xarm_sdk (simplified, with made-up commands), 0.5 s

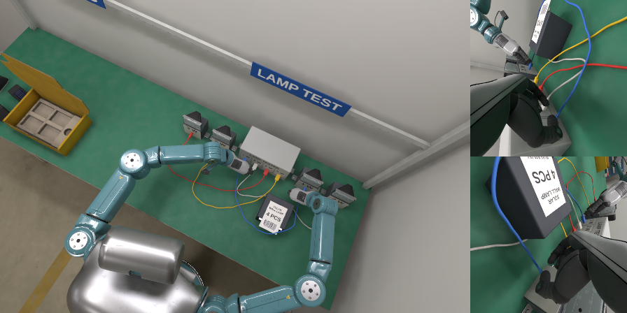R 687 -368 54, 43 -22 -87, 0 97 -25, 9, tips 17 30 106, 18 64 108, 6 44 74. L 688 -88 55, 44 0 -90, 0 100 0, 11, tips 17 -28 106, 18 -66 108, 6 -44 74. Base. Camera 257 -182 1289, 34 11 -93, 45 -89 6
right.set_servo_cartesian([687.4, -367.8, 54.2, -164.1, 24.8, -173.0])
right.set_gripper_position(76)
right.move_thumb(17.4, 30.2, 106.4)
right.move_index(17.7, 63.7, 108.0)
right.move_middle(6.4, 43.7, 74.0)
left.set_servo_cartesian([688.1, -87.9, 55.4, 179.9, 25.9, 179.7])
left.set_gripper_position(102)
left.move_thumb(17.4, -28.2, 106.4)
left.move_index(17.7, -65.9, 107.6)
left.move_middle(5.8, -43.5, 74.0)
base.move(0.0, 0.0, 0.0)

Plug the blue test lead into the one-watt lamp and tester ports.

right.set_servo_cartesian([665.9, -373.1, 94.5, -164.2, 24.9, -173.1])
right.set_gripper_position(77)
right.move_thumb(17.4, 29.9, 106.5)
right.move_index(17.3, 64.0, 108.0)
right.move_middle(6.4, 43.8, 74.4)
left.set_servo_cartesian([666.4, -85.4, 95.2, 179.9, 25.8, 179.7])
left.move_thumb(17.3, -27.5, 106.9)
left.move_index(17.8, -65.9, 107.7)
left.move_middle(5.8, -43.7, 74.2)
